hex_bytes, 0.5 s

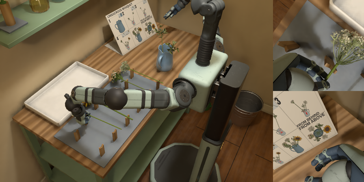R 208 959 1684, -70 41 -58, -15 71 68, 20, tips 12 23 105, 20 56 105, 5 55 106, -9 34 56. L -256 1085 893, 44 57 69, 31 -82 48, 2, tips 12 -31 105, 20 -47 106, 6 -45 106, -8 -34 54. Base. Camera 1184, 0 71 70, 100 0 0

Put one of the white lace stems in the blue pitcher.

800800800800800800BEC800800800800800800800800800800800800807D348467328C3A0CFFF800800800800800800800800800800800800800800800
